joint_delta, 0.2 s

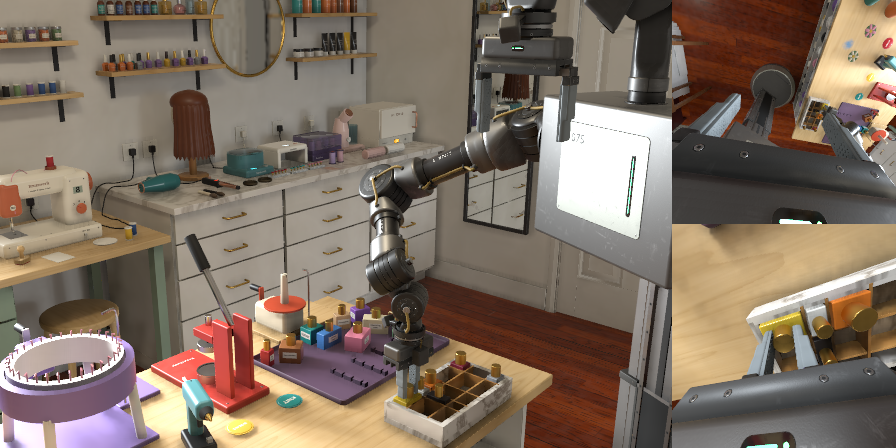R joints 57 46 -107 108 -56 -34 34, 339 -301 76, 0 0 -100, -93 -36 0, 25. L joints 161 16 -123 105 -65 63 -160, 400 149 724, 0 0 -100, 45 -89 0, 110. Torso joints 913. Base. Camera 981 989 881, -33 -90 -28, -94 35 -1

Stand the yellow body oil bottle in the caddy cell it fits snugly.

R500500500500500500500515 B500500500
